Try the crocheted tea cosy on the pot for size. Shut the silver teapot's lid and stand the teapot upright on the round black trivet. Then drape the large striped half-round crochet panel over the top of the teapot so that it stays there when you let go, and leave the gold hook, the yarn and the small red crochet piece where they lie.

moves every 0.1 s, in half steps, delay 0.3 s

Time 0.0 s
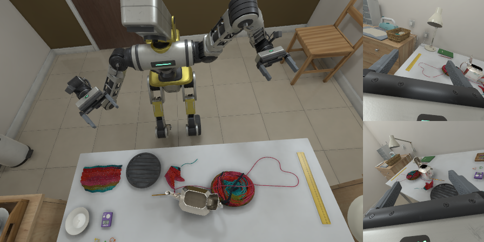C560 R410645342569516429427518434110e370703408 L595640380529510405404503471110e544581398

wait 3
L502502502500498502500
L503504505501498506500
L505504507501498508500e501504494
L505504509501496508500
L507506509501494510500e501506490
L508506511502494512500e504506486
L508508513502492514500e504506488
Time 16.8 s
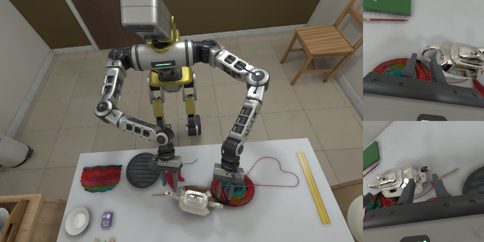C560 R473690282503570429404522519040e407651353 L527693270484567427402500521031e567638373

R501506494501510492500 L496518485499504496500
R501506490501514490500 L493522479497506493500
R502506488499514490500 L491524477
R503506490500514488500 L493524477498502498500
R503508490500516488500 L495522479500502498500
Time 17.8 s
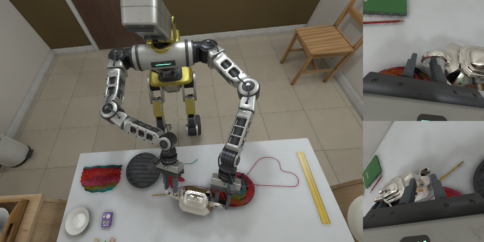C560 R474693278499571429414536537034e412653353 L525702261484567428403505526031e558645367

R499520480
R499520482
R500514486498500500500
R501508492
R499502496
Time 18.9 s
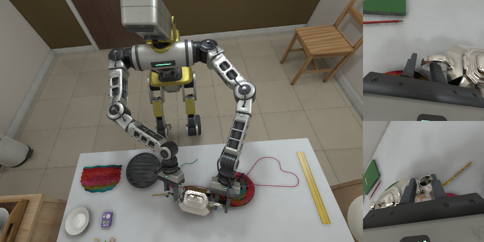C560 R474699271498571429417538540034e417657354 L524704259484567427403505526031e555647365

hold
hold
R500492500 L500496500
R500484502 L498488500
R498468502 L496470499
R497454504500502500500 L496456501
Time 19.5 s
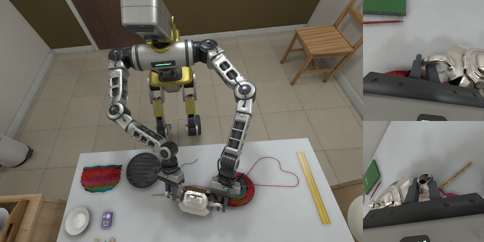C560 R474700271499571429417539540020e417657354 L524704259484567427403504525012e555647365

R493448507 L490450503498502498500
R486446514500504500500 L481450505498506498500
R472452524500508500500e464474497 L466458509498508498500e500468502
R460466537500512500500e454478497 L453470515498512498500
R447480547498514498500 L437484519499516496500
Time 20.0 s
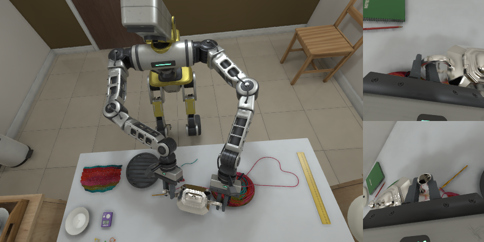C560 R472690272497571430417538541020e415653353 L522695260483567428404504527012e556643365

R438488554498518500500 L426494524499518496500
R433492557500518500500 L419498527500518498500
R433492557500518498500 L419498527500518498500
R433492559500520498500 L417498526498520498500
R435492559498520500500 L417498528498520498500
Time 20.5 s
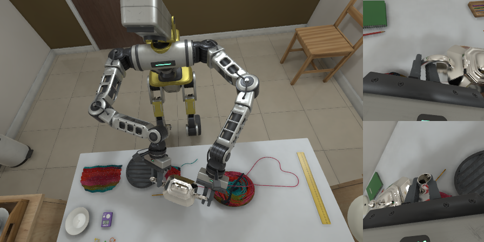C560 R458684284488571431423537552020e401649353 L507689265473567431408504539012e556638365

R437492558498520500500 L417498528498518498500
R435492555498520498500 L417498528498520498500
R435492555498520498500e451482519 L415498528498520498500
R437492558498520498500e448462521 L415500530498520498500
R437492556498520498500e452464521 L415500530498520498500
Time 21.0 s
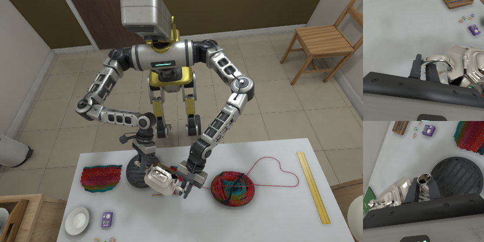C560 R439683300475571434433537565020e386650357 L484688272461567436416504555012e550637363

R440496554498518500500e454482524 L417502530501518496500
R447504547496516497500e462498525 L428510526499516496500
R456514538496514497500 L440520522498514498500
R470522526498510500500 L457530516498510498500
R479526517496508499500 L472532510498508498500
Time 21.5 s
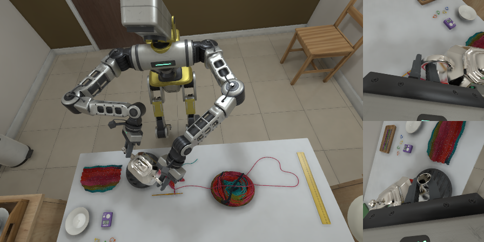C560 R422683315464571439446537575020e372644363 L461688280451567444427504568012e540638359

R488520512496506497500 L483526508
R493510505 L491516505498502498500
R498502502 L496508501
hold
hold
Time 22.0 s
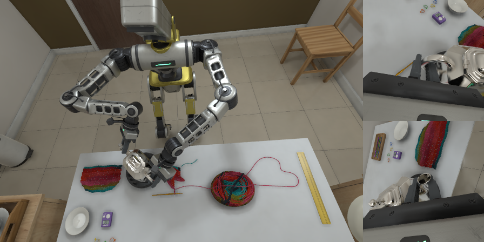C560 R415689321460571442451537579020e366647367 L451695284447567448433504574012e534642358

hold
R502504498 L502506498
R502512498 L502512498
R502514498496502497500 L502514498
R500512498 L502512498
R502510498496502499500 L504510501
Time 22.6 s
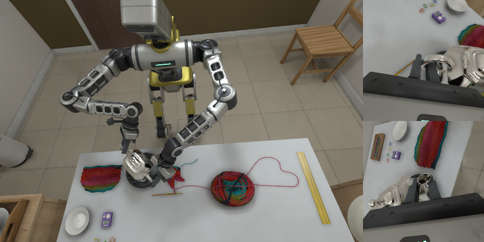C560 R415691322460571442451537579020e366648367 L451696284447567448433504574012e534643358

R500508498 L502508500
L502504500
R500504498496500497514 L502504500498500498519
hold
hold
